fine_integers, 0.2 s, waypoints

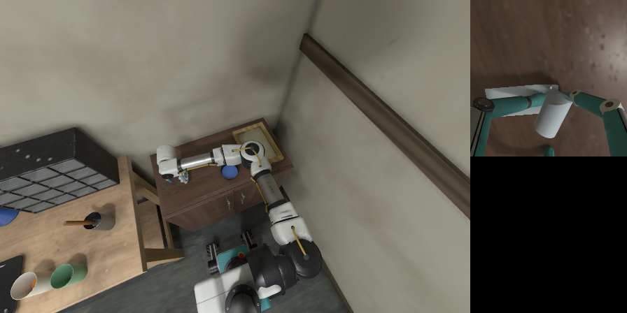R 575 142 812, 0 0 -100, -75 66 0, 49, tips 0 -7 200, 6 5 200, -66 39 200. Base. Head -19 62. Camera 138 -25 1768, 45 -15 -88, -32 -95 0
57486,14152,81221,12957,-28602,1,4851,0,-720,19979,641,475,19981,-6628,3878,19977,0,0,0,-3255,10770

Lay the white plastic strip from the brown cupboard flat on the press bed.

57474,14194,80823,12955,-28602,-16,3351,0,-575,19958,341,175,19981,-6664,3804,19978,6,-1,0,-3255,10770
